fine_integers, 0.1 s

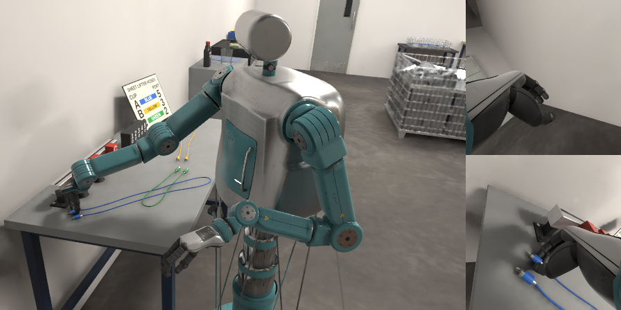R 576 -359 835, 1 0 -100, 19 -98 0, 11, tips 15 32 124, 21 59 125, 4 56 125. L 400 220 974, 57 -4 -82, -78 -34 -53, 30, tips 15 -24 124, 21 -69 126, 4 -69 125. Base. Camera 622 900 1615, -43 -80 -42, -89 45 6
57633,-35869,83456,31230,3002,103,1107,1464,3175,12407,2124,5921,12530,410,5643,12518,39981,21951,97401,-22295,15745,-7295,3026,1519,-2410,12416,2107,-6925,12555,417,-6946,12496,0,0,0

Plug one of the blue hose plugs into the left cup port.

57575,-35796,83175,31252,3040,57,965,1511,3084,12420,2121,5895,12486,410,5143,12518,40020,21934,97388,-22297,15746,-7290,3035,1527,-2379,12457,2103,-6890,12569,415,-6907,12543,-4,9,-3
